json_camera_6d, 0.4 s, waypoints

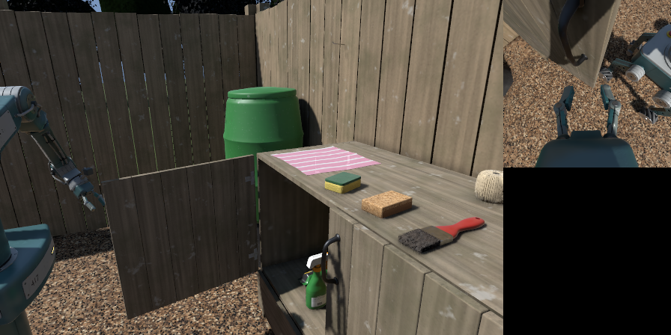R -571 142 1179, 69 71 -9, -41 28 -87, 40. Base. Camera 1205, -4 -95 -30
{"arm": {"position": [-0.571, 0.142, 1.179], "rotation": [0.596, -0.641, -0.485, -0.405, 0.281, -0.870], "gripper": 0.040}, "base": [0.000, 0.000, 0.000]}

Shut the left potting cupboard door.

{"arm": {"position": [-0.530, 0.139, 1.194], "rotation": [0.582, -0.625, -0.521, -0.451, 0.285, -0.846], "gripper": 0.040}, "base": [0.000, 0.000, 0.000]}
